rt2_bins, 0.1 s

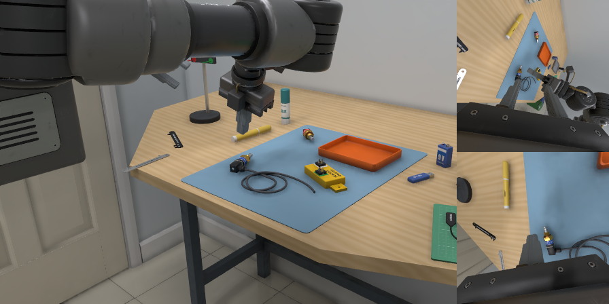R 567 88 82, 12 37 -92, 29 -90 -32, 0. L 487 210 199, 54 -60 -60, 26 -56 79, 47. Camera -46 -757 446, 52 77 -37, 81 -58 -6

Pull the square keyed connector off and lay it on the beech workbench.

0 124 125 126 122 119 130 197 123 128 125 123 131 131 152
